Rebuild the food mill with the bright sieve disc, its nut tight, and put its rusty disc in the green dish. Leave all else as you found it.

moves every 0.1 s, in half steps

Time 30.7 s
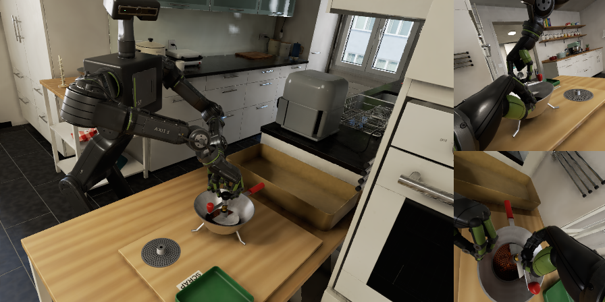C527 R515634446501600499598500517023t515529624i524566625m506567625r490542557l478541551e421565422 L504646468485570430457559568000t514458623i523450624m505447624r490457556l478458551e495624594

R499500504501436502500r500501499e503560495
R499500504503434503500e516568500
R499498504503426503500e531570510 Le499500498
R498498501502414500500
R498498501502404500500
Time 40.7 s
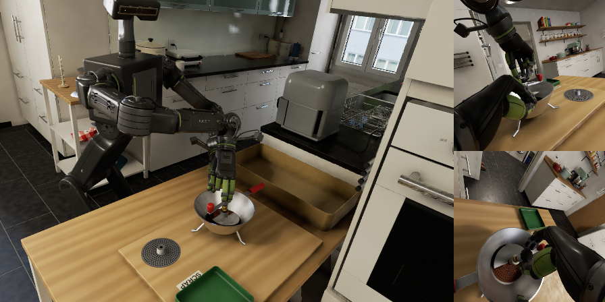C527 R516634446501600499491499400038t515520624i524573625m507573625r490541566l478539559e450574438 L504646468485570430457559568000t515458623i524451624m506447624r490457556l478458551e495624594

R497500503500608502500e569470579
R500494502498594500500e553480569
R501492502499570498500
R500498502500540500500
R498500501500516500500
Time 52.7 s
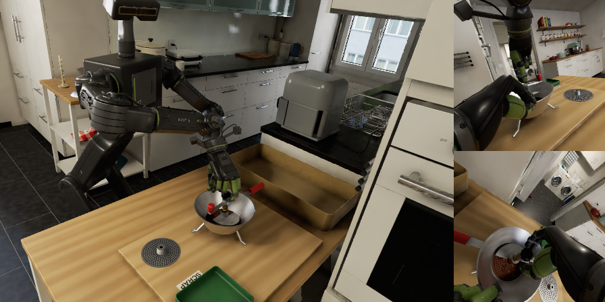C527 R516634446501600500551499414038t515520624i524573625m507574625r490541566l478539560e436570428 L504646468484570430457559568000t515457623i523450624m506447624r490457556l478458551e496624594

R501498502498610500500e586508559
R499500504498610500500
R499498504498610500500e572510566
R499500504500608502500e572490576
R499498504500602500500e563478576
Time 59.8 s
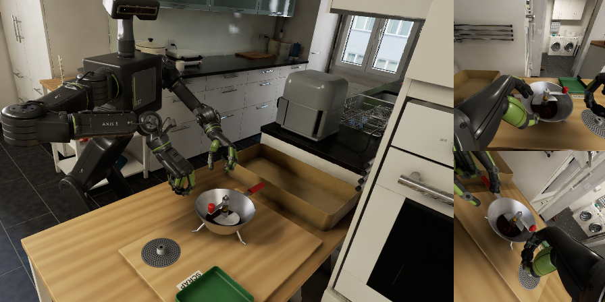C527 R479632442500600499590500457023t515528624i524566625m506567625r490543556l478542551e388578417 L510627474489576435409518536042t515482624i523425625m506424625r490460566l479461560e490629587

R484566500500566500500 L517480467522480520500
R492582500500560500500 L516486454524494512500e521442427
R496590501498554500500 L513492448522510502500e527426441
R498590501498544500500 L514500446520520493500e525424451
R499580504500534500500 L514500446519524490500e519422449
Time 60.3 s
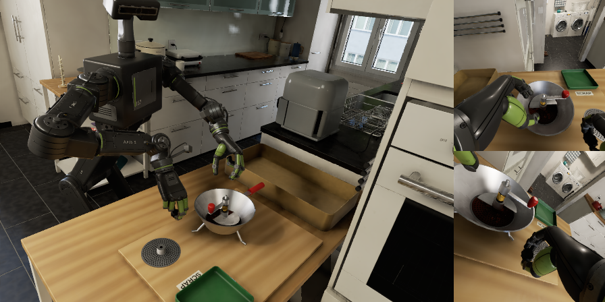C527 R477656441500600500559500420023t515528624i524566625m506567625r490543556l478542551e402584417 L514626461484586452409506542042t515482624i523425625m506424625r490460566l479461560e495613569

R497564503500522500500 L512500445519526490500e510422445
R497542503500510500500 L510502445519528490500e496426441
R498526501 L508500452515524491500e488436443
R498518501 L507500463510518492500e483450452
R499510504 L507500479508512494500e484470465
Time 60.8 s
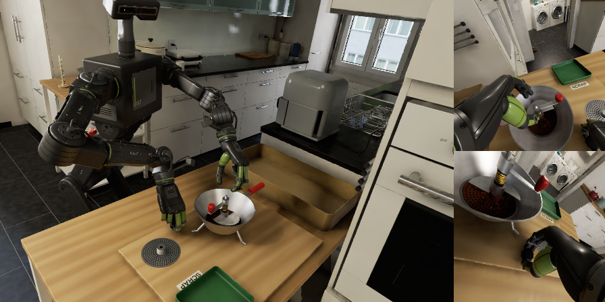C527 R477666441500600500553500415023t515528624i524566625m506567625r490543556l478542551e408589418 L517628448482594470420504560042t515482624i523425625m506424625r490460566l479461560e494595555

R499504504 L504498493503506497500e490486481
R499498504
hold
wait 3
R500498502 L497498503
hold
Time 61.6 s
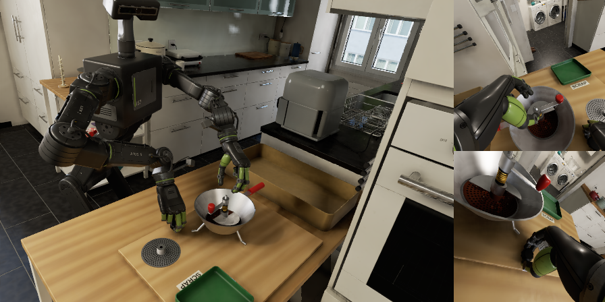C527 R477666441500600500553500415023t515528624i524566625m506567625r490543556l478542551e408589418 L517628448482594470421504561042t515482624i523425625m506424625r490460566l479461560e493594553

L497498505
hold
hold
Rt502515496i499493498m500493499 L499524498500496500500t500495500i500504500m500505500e494500492
Rt501506498i500497499m500497499 L497550495500492500500e493498488
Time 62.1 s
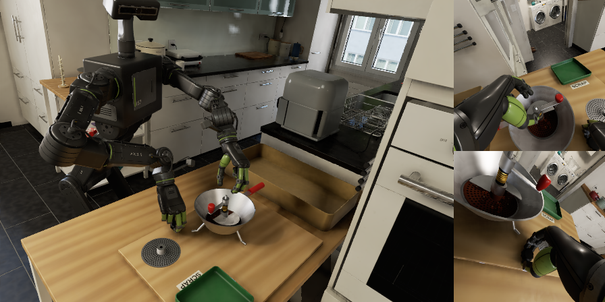C527 R477666441500600500554500416023t515528624i524566625m506567625r490543556l478542551e408589418 L517630448482594470420504560041t515481624i523426625m506425625r490460566l479461560e493594553

Rt500499500i500501500m500501500 L497548497500494500500t500495500m500505500e494496490
Rt500499500i500501500 L498532501t500496500i500504500m500504500e498494493
L499514504t500496499i500501500m500502499e499496496
L499502504t501486497i500506499m500507498r500499498l500500498
Lt500495499i500502500m500503499r500499500l500500499
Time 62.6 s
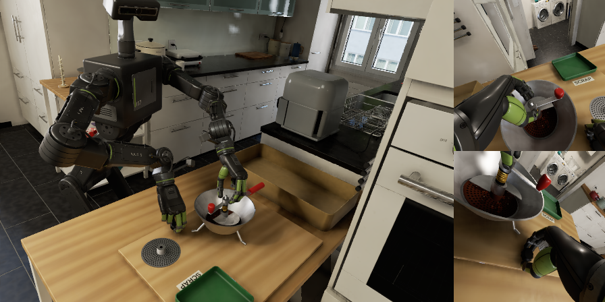C527 R477666441500600500553500416027t515526624i524567625m506569625r490543556l478542551e408589418 L517638447483594470419504558026t515472624i523431625m506432625r490460566l479461559e493593553

Lt501485496i500507499m500508498r500499498l500500498
Lt500506501i500499501m500497501r500500501l500500501
hold
Ri499499500 Lt500510502m500494502
Rm500499499 Lt500500501i500503500m500502501
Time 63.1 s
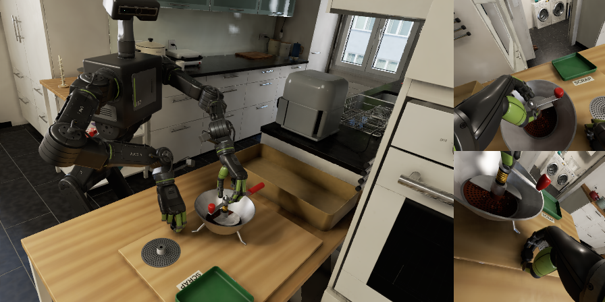C527 R477666441500600500553500415027t515526624i524567625m506569625r490543556l478542551e408589418 L517638447483594470419504558027t515475624i523433625m506432625r490460566l478461559e493593553

Lt500495500i500505500m500504500
Rt501502499 L497498503t500493500m500505500
L499500504t500494500i500505500m500505500
Lt500496500m500504500
Rt500502500 L499500504t500497499i500502499m500501499
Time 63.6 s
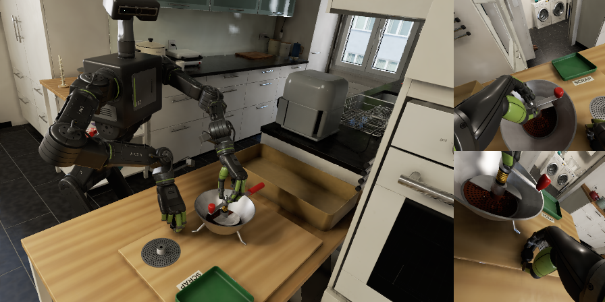C527 R477666441500600500553500416026t515526623i523567625m506568624r490543556l478542551e408589418 L517638447483594470419504558017t515470625i523438626m506438626r490460566l478461559e493593553

Ri500497499r500498510l501497508 Lt500491497i500504498m500503498r500500498l501500498
Rt501510498i499494498m500496499r500498508l501497506 Lt501484495i499507498m500506497r500500497
Rt502517496i499491498m500492498r500499503l501499503 Lt501485495i499507498l501499497
Rt502516496m500493498l501501498 Lt501484495i499508498m499508497r500500497
Rt501512497i499493498 Li499508497r500500497l501500498
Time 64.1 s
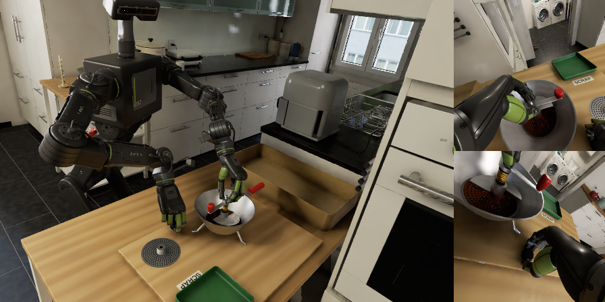C527 R477666441500600500553500416023t515528624i524566625m507567625r490541561l479540556e408589418 L517638447483594470419504558014t516467624i524439625m506438625r490459563l479460556e493594553

Rt501508498i499495499m500496499r500501497l500501498 Ll500500498
Rt500505499i500496499m500497499l500500498 L501498504r500500497l500500498
Rt500503500i500498500m500499500r500501497l500500498 Ll500500498
Rt500502500l500500499
Rt501502500i500499500r500501500 Lr500499497l500499498
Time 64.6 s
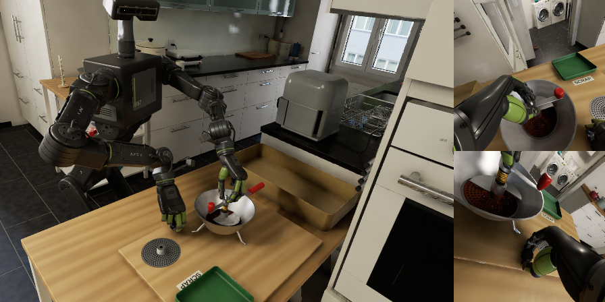C527 R477666441500600500553500415025t515527624i524566625m507568625r490542558l478541553e408589418 L517638447483594470419504558013t516468624i524440625m506439625r490460559l479460554e493594553

Rt501501500m499500500r500500502l500500502
Rm499500500r500500501l500500501 L499490504
R500496502t500501500i499500500m501500500r500500499l501500500 L499472504r500499499l500499499e503474497
R500488502t499499500i500502500m501502500l500500499 L499450504e507458498
R497474503499502496500t500496500i500504500m501504500 L499434504e505458495
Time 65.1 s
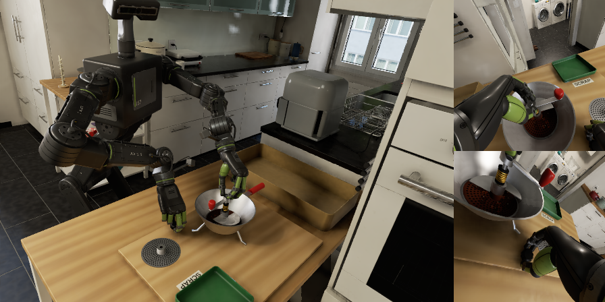C527 R477665441500600500554500416027t515526625i524567626m507568625r490542558l479541553e408589418 L517633447483594470419504558011t516467624i523444623m505438625r490458557l478458551e494589553

R497456503501502494500t500494500i500508500m500507500r500499501l500500501 L499436518500496500500t501485495i499502500m500509496r499499499e513466507
R498440501501504494500i500506500m500504500l501499503 L507448553500486500500e532474543
R498430501501504494500r500497504l501499504 L513468586500472500500e543482565
R499426504502504492500m499500500l500499504 L519492604502452500500
R500424502504504493500r500498503l500499504 L519508612501438502500t498487496i499503499m500511496
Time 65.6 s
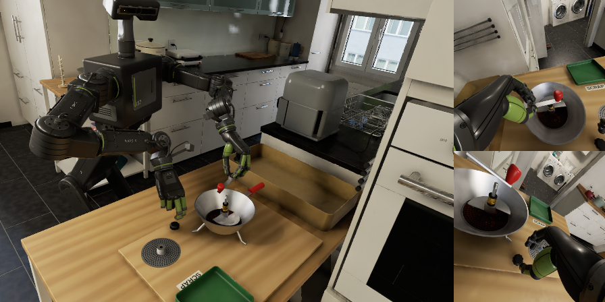C527 R477650441506600501551498414039t515520625i524574626m507574625r490539561l479540557e402584417 L521623462491594467408505539010t517465623i523443624m505437625r489457556l478458551e503583566

R500428502504502493500r500500502l500500502 L517516612500432500500
R504428501502504490500r500500502l501500502 L516522609500432500500
R516430502503506488500 L515534603502436500500
R532438504505506489500r500500502 L513552586502446500500
R550454506505506487500 L509572556502464500500
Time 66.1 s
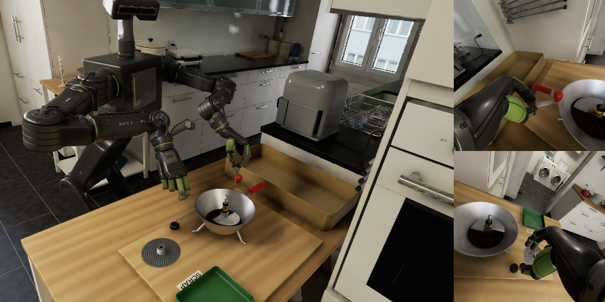C527 R481632442515599505547497412039t515520625i524574626m506574625r490539564l479539559e400579417 L526631489510594466402505482010t516466624i523443624m505437626r489457556l478458551e506589577

R564470508506506485500r500501501e543492503 L503586530501482502500
R572486510506508483500r500501501e552496507 L501592513500492500500t497491497i500501500m501509496
R574494510506508483500 L497590503500498500500t497492497
R574500510506506485500 L496582501e485540492
R572500510504506484500 L496568501i500502499m499509496e487532493
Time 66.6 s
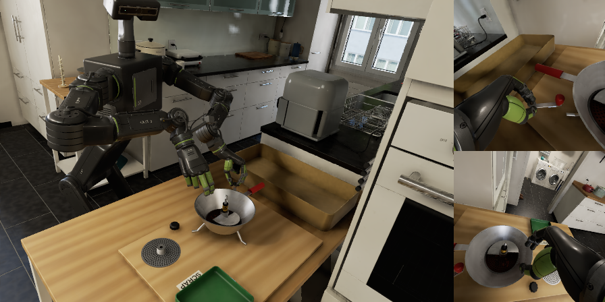C527 R501628444529595509541497409039t515520625i524574626m506574625r490540566l479539560e413579419 L527655492512594468403504474011t515467624i523444624m507437625r489457556l478458551e503601577

R568500509504506484500 L497546503t499489497i500502499e491522496
R558500508503506486500 L499526504t500489497
R544498507502504490500 L500516502t500491498i500501500
R527500507501504494500 L497512503
R511498505501502496500 L497506503
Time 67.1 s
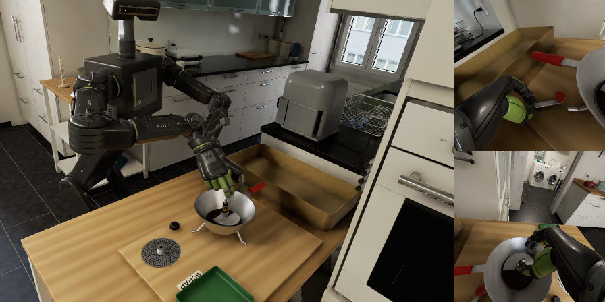C527 R515628445539592511536496407039t515520625i524574626m506574625r490540566l479539560e423582422 L527663492513594468403504474011t514467624i523445624m506437625r489457556l478458551e502605577

R501496502 Lt501490497
hold
R500498502 Lt501487496i500502499m500510496
L500498502500500500500
hold
hold
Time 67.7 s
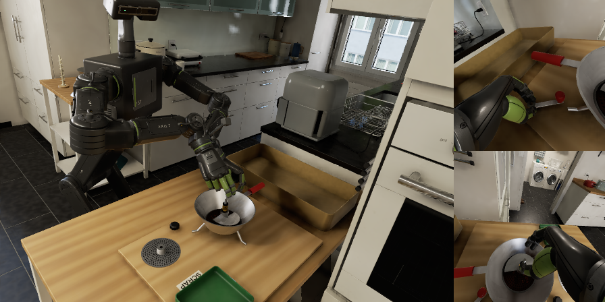C527 R516628445540591511536496407039t515520625i524574626m506574625r490540566l479539560e423582422 L527663492513594468403504474011t514467624i523445624m506437626r489457556l478458551e502605577

hold
hold
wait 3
R499524504t500505500i500495500m500496500 Lt501490497m500509496
R499552506 Lt501496499i500501500m500503499
R498564508t500505500i500494500m500495500 Lt500501500i500499500m500499500
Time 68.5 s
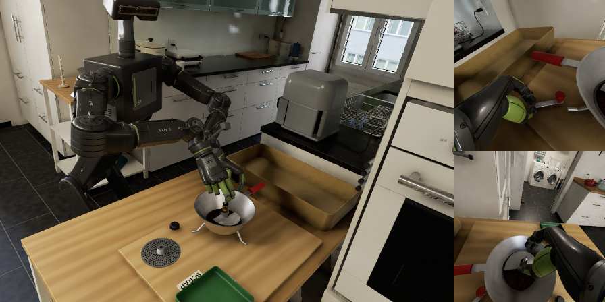C527 R516634445539591511536496407033t515523625i524570626m506571625r490540566l479539560e424584422 L527663492513594468403504474011t515467624i523445624m507437626r489457556l478458551e502605577

R499558506t500501500i500499500m500498500
R499544504t500506499i500497499m500498499l500500499
R497528503t500502500i500499500m500498500l500499500 Li500499500
R497510503t500507498i499495499m500497499r500500499l500500499
R497502503t501513496i499492498m500494498r500500497l500500498
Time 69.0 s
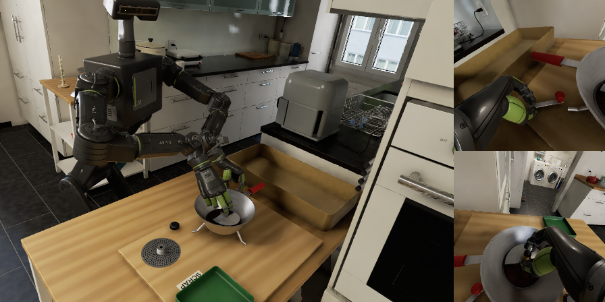C527 R516645446539591511536496407024t515528624i524566625m506567625r490540566l479539559e424589423 L527663492513594468403504474014t515468624i523444623m506436626r489457556l478458551e502605577

Rt500502500i500499500m500499500r500501500l500501500
Rt500495502i501503501r500500501l500500501 Li500499501
Rt499491503i501505502m500503502
Rt500495501i500503501
R500496502i500501500 Li500499500
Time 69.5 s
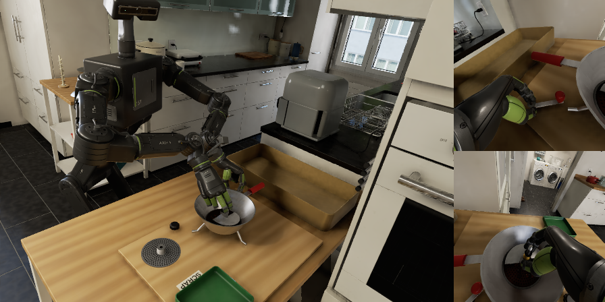C527 R516645446539591511536495407025t515527625i524567626m506567625r490540566l478539559e424589423 L527663492513594468403504474014t515468624i523444624m506436626r489457556l478458551e502605577

hold
Lt499500500
R499496504
Li501499500
Lm499501499
Rt500506500i500495500m500495500 Lt500499499
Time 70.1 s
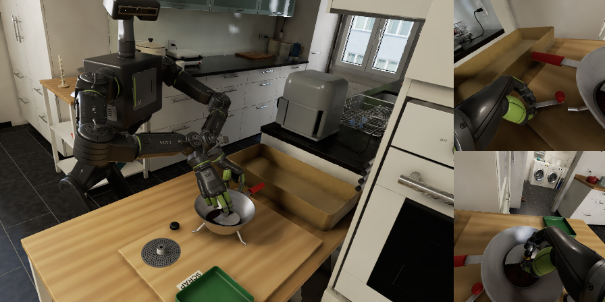C527 R516645446540591511536495407025t515527624i524567625m506567625r490540566l478539559e425589423 L527663492513594468403504474014t514469624i524443624m506436626r489457556l478458551e502605577

R500498502 Li500499500
R500500502i500495500m500495500 Li499500500
Ri500497500 Lm501501500
R497500503t500504499i499497499m500498499e504494501 Lt501496499i499498501m501502499r501502510l501503508
Rt501511497i499495499m500495498r500501498l500500498 Lt502491498i500501500m500505498r501502507l501502506
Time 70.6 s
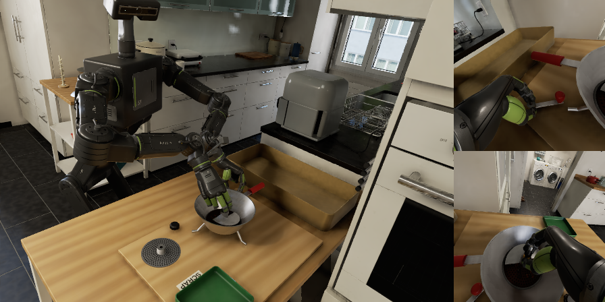C527 R516645446540591511536495407014t515532624i524561625m506562625r490540566l478539559e425589423 L527663492513594468403504474014t514468623i523442624m506436625r490458558l478459552e502605577

Rt501511496i499495498r500500497l501500497 Lt502490498i500502500m500506498r500500502l501501502
Rm500495498 Lt501491498i500503499r500500497
Rt500510497i499494498m500493497r500500497l501501497 Li499503499m500507498r500500497
R500480502r500500497 Lt500496499i500501500m500504499r500500501l501500500
R500450502l500500498 Lt500501500i500499501m499500500r500500502l500500502
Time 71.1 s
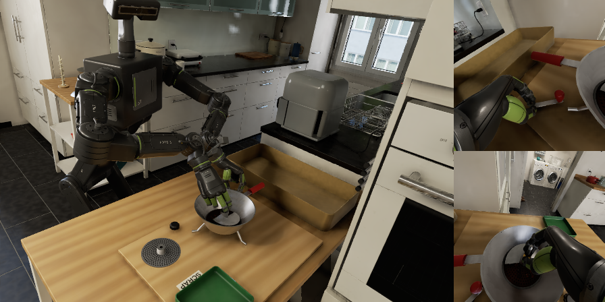C527 R516644446539591511536495407010t516535624i523559625m506561625r491540561l479540555e425588423 L527663492513594468403504474011t515466623i523444624m506436626r490459560l479460555e502605577

R500422502t501511497r500500497l500500498 L499488504500502500500t500503500i500496501m500498500
R500406502t501512496l500500498 L499466504500506500500t500504500i500494500m500496499
R490416483r500501497l500501498 L500442502500510500500t500511500i501486500m500489499r500500502l500500501
R473444452500500502500t501513496m500493498l500501498e453472482 L500422502498514500500t500515501i501483501m500488500l500500502
R458478423499500504500r499501498e431482478 L500414502498518500500r500500502
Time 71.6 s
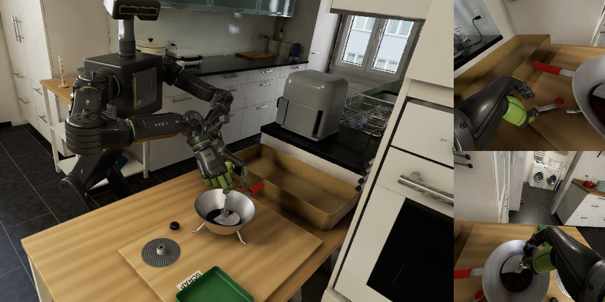C527 R513625441539591511536495407010t516535624i523559625m506561625r491541558l479540552e419581420 L527653493510594467402504481033t515476624i524431625m506426625r490459563l478460557e505600580

R449504407499500506500i499494498m499492497r499501499l500501499e422490480 L500410500500518500500i500492500r500500502
R448528404499500506500l500501499 L498414493500520502500t500503500i500497500
R451540407499500506500t501514495r500502499 L496416484498522501500r500500502l500501501e511452507
R459554424497500505500 L494428466498526500500t500501500e505456489
R473568452497500503500 L490446442498528500500e496468466
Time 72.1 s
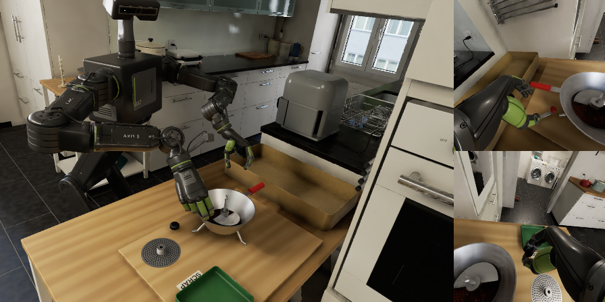C527 R501633416534593509536496407010t516535624i523559625m505561625r490543556l478542551e401581417 L526630488503593465400504501046t515483624i524423625m506422625r490459566l478461559e508588582

R486582476 L484468424498530501500
R494590492 L481486413498530501500l501500500
R498588501 L481496411498528500500
R497580503 L479500410498528500500
R497564505 L479500412496528499500e468498432
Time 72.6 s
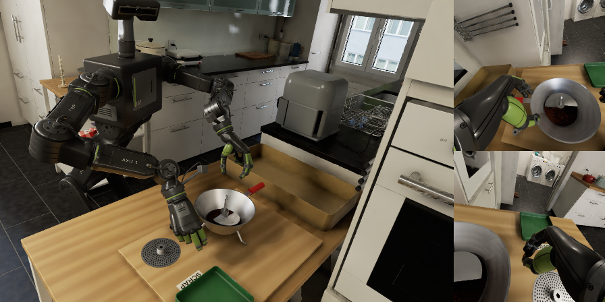C527 R499656413533594509536496407010t516535624i523559625m505561625r490543556l478542551e402588418 L521627465493593465404503528047t515484624i524423625m506422625r490459566l479461559e503586567

R497540503 L480500415496526499500
R499522504 L483498428496522499500
R499516504 L487500445498516500500
R499510504 L493500469498510500500
L497500489
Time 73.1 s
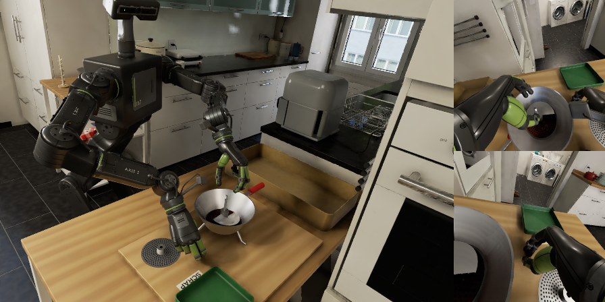C527 R499664413534594509536496407010t516535624i523559625m505561625r490543556l478542551e404591418 L517627447486593465411504545047t515484624i524423625m506422625r490459566l479461559e495586553

hold
L497498503
hold
Rt500507498i500497499m500496498 L499510504t500495500i500505500m500505500
Rt500499500i500500501m500499500 L499534504
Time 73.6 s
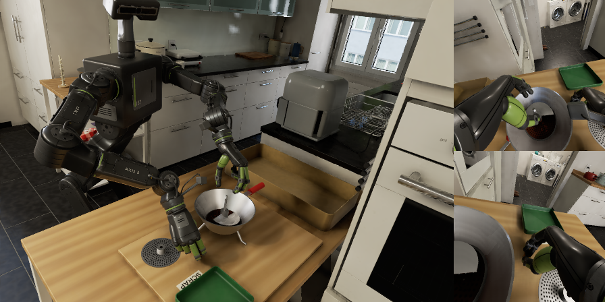C527 R499664413534594509536496407010t516535624i524559625m505561625r490543556l478542551e404591418 L517628447486593465411504545045t515483624i524423625m506423625r490459566l479461559e494587553

Rt500499500i500502500m500501500 L499556504t500495500i500505500m500505500
Rt500499500m500501500 L500566502t500499500i500501500m500501500
L499564504t500494499i499503499m500503499r500500499e487530493
L497556503t500498500i500501500m500502500r500501500e487524493
L499544504t500495499i499503500m500503499r500500499
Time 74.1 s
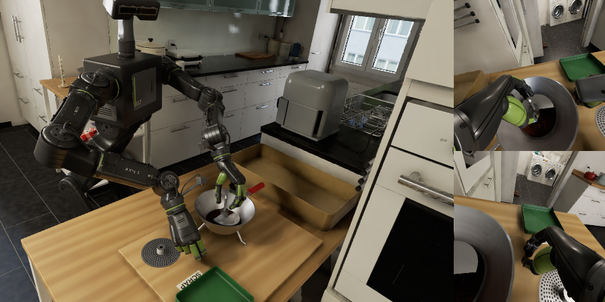C527 R499665413533594509536496407014t516533624i524561625m505562625r490543556l478542551e404591418 L517645447486593465411504545032t515476624i524429625m506429625r490459566l479461559e492595552

L497532503t500501500i500499500m500499500r499500500
Rt500501500 L497516503i500500501m500500501
L497504503i500499501m500499501r500500501
Rt500501499 Li501500500
Li500501500
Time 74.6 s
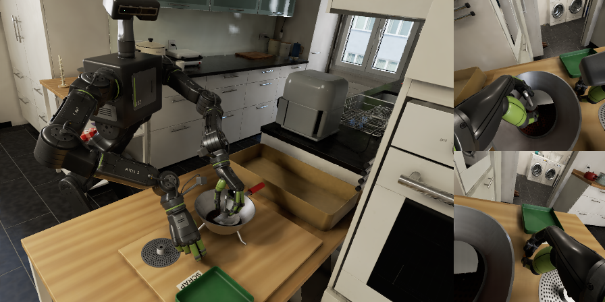C527 R499664413534594509536496407014t516533624i524561625m505563625r490543556l478542551e404591418 L517650447486593465411504545033t515477624i524429626m506429626r490460566l479461559e491598552

Rt500501499
hold
hold
Rt500502500i500499500m501498499r500497510l501497508 L499498504t500496501i500507500m500506500
Rt500508498i499496499m501495498r500498507l501498506
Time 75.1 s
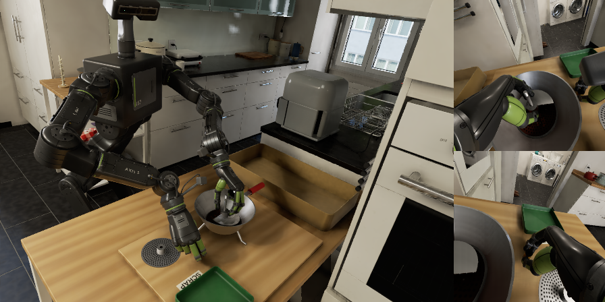C527 R499664413534594509536496407013t516533623i524561625m506562625r490542557l478541552e404591418 L517650447486593465411504545032t515477624i524431626m506430626r490460566l479461559e491598552

Rt501514496i499493498m500492497r500499503l501499503 L499500504t500496500i500507499
Rt501512496i499494498m500493497r500500497l500501498 L500500502t500494500m500504500
Rt500509497i500496499m499494498r500500497 Lt500494499i500504499m500503499r500500499
Rt500505499i500498500m500496499r500500497l500501498 L497498503t501488497i499506499m500505498r500500497l500500498
Rt500503500i500499500m500497500r500501497l500501498 Lt501485495i499508498m500507497
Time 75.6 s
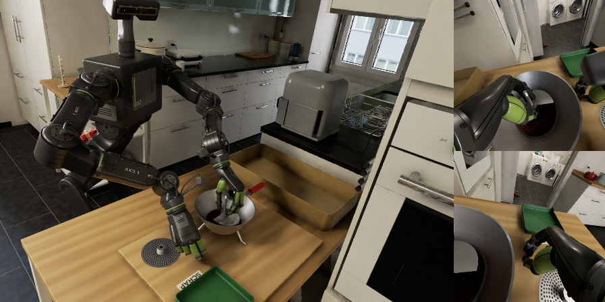C527 R499664413534594509536496407010t516535623i524559625m506561625r490541560l479540554e404591418 L517650447486593465411504545020t515472625i524438625m506435626r490460565l479461559e491598551

Rt499501500m500498500 Lr500500497l501500497
Ri499500500r500501499 Lt501485496i499509498m500509497r500500497
Rt500501499i499500500m500500499r500500501l500500501 Ll501499497
Rt500500499i500501500m500501499 Lt501484496r500500497
Ri501501500m500502500r500499501 Lt501484496m499508497r500500497l500500498
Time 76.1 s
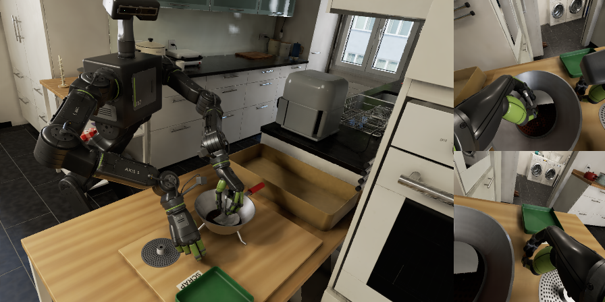C527 R499664413534594509536496407012t516533624i523560625m506562625r490542558l478541553e404591418 L517650447486593465411504545018t516471624i524440626m507436625r490460561l479460555e491598551

Ri501501500m500501500 Lt500488497i498505498m499506498l500500498
Lt500491497i499504498m499505498r500499497l500500498
Lt500493499i499503499m500504499l500499498
Lt500495499i499503499m500503499r499499499l500499499
Lt501492498i499504499m500504498r499499500l500499500
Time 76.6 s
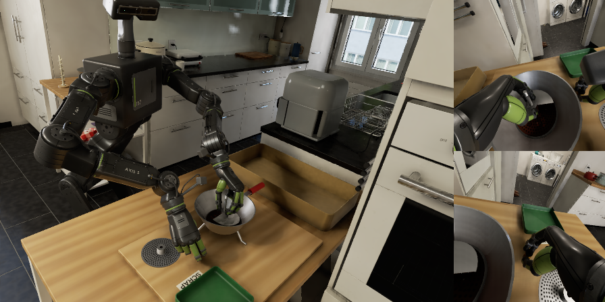C527 R499664413534594509536496407014t516533623i524561625m506563625r490541559l478541554e404591418 L517650447486593465411504545020t515472625i524439625m506436626r490459557l479460552e491598551

Rt500493501i500507500m500506500r500500501l500499501 L499494504r499499499l500499500
R498496501t500485501i500515500m500513500r500500503l500500502 L499472504t501492498i499503499
R498490501r500500504l500500502 L499446504t500491498i499504499r500499500
R500466502r500500504l500500502 L499426504t500489497m500506498r500499500
R500442502500500502500t499496500r500500504e493474496 L499418504t499504501i501495501m500498501r500501506l500502505e511456499
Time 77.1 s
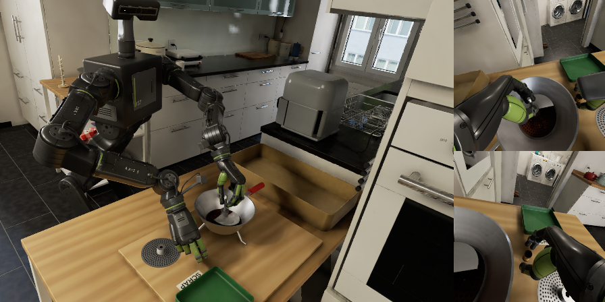C527 R499662413534594509536496407041t516520624i524575625m506576625r490541563l478541556e403590418 L517641447486593465411504545008t516464623i523443624m506440624r490458557l478459552e493594552

R500422502499500504500r500500502l500500502 L500418502e507452496
R500444502r500500502 L498446501t499507502r500501504
R500476502t500499500l501499503 Lt500503501r500500502
Lr500500502l501500502
R500498502 Lt500499500
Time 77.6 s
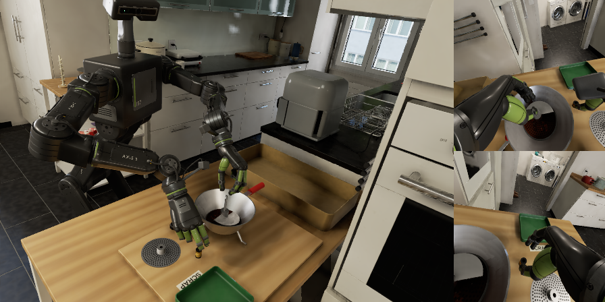C527 R499651413532594508536496407043t515518624i524576625m506576625r490541566l479540559e402585417 L517630447486593465411504545018t515470625i524437626m506437625r490459563l478461557e494587553

L499498504r500500502
L497500503t500508500i500492500m500491501l500500502
L497512503t500508500l500500501
R500496502 L497524503i500493500m500493500r500501501
R500496502 L499528504
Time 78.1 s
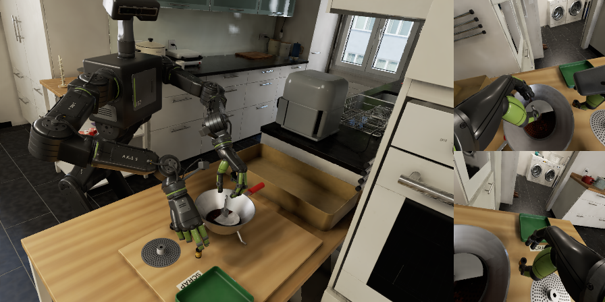C527 R499651413532594508536496407043t515518624i524576625m506576625r490541566l479539560e402585417 L517633447486593465411504545032t515477625i524430626m506429626r490459565l478461559e494589553

L499530504
L499530504
L497534505
L497544505
L499550504
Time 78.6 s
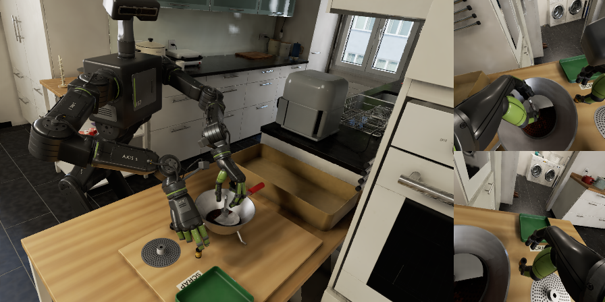C527 R499651413532594509536496407043t515518624i524576625m506576625r490541566l479539560e402585417 L517643447486593465411504545034t515477624i524429626m506429625r490460566l478461559e493594552

L499542504
L498524501
L499508504
L497500503
hold
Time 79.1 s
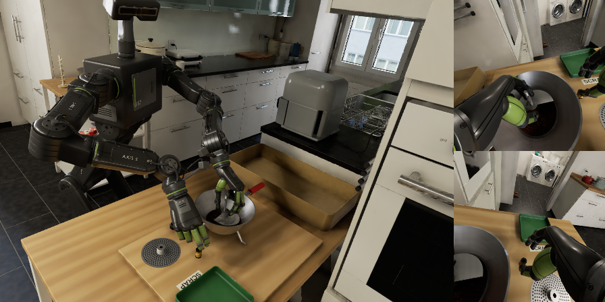C527 R499651413532594509536496407043t515518624i524576625m506576625r490541566l479539560e402585417 L517650447486593465411504545034t515477624i524429626m506429625r490460566l478461559e491598552

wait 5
Lt500494500i500506500m500505500
L497498503
L497500503t500494500i500506500
Lt500496500i500504500m500505500
Lt500496499i499503499m500502499
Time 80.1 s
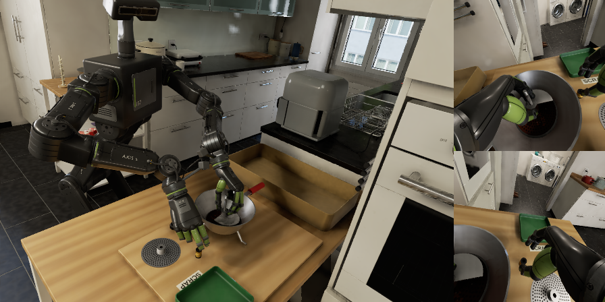C527 R499651413532594509536496407043t515518624i524576625m506576625r490541566l479539560e402585417 L517650447486593465411504545022t515472625i524435626m506434625r490460566l478461559e491598552

L500498502t501490497i499505498m500504498r500500498l501500498
Lt501485495i499506497m500505497r500500497
Li499506498l501500497
L499492504t501486496i499506499m500506498r500500497
L499472504r500500497l501500497e504480499
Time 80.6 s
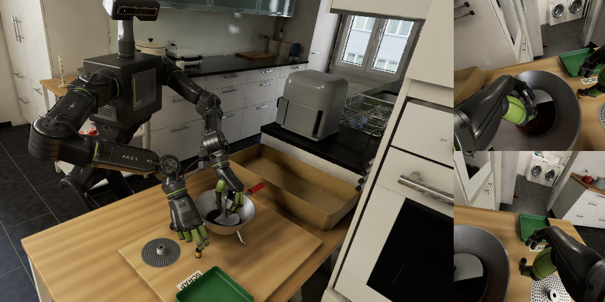C527 R499651413532594509536496407043t515518624i524576625m506576625r490541566l479539560e402585417 L517650447486593465411504545019t515470624i524437625m506435624r490460563l479461557e491598552

R500490502 L501446504t501486496m500507498
R499468504 L501426504t501485496i499507498r500500497l500500498
R499444504498498501500 L500416506t501484496m500508498l500500498
R502422509497498503500 L499412504t501484495i499507498m500509497r500499497l500500498
R506412516499498506500 L500416508t501486496i499505499l500499498
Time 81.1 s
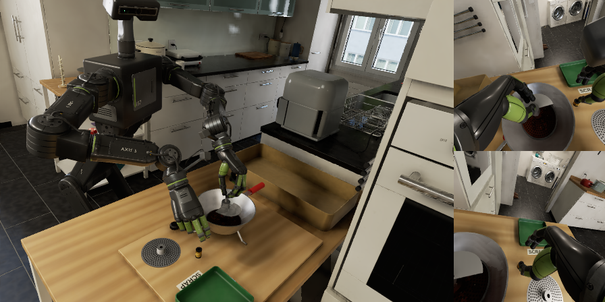C527 R499641413531595508537496407043t515518624i524576625m506576625r490541566l479539560e401583417 L517632447486593465411504545001t516458621i523443623m506441623r490460559l479461553e494589553

R519420540499498506500 L517436537t499512503i501494502m500496502r500500505l500500504e526464529
R530438561497496505500 L535458567t499514505
R523466547 L529482555
R510486519 L511494523
L495498503t500501500r500500502l500500502
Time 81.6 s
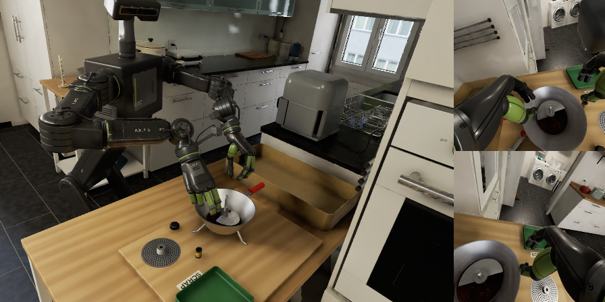C527 R504628423527596507539495408044t515518624i524576625m506576625r490541566l479539560e408580418 L523622457486592464411504545017t515469625i524438625m506437625r490460564l479461557e501584562

hold
Lr500500502
R499498506500500502500 Ll501500501
hold
hold
